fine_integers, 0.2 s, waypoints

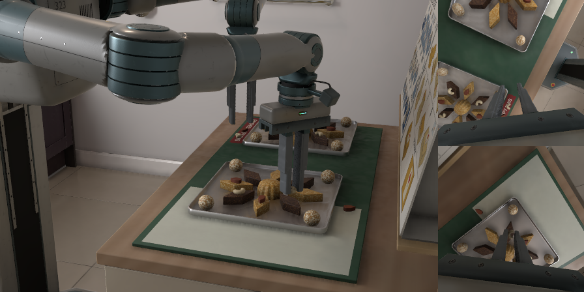R 635 -94 65, 0 0 -100, -71 -70 0, 17. L 448 210 94, 0 0 -100, -84 -54 0, 34. Base. Camera 816 -1118 518, -29 90 -34, 95 31 0
63528,-9408,6531,28933,-12128,3,1718,44751,21024,9425,-27543,15077,11,3422,0,0,0

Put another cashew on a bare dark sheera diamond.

63258,-8510,5840,28966,-12115,-46,1453,44745,21010,9435,-27539,15076,5,3422,0,0,2
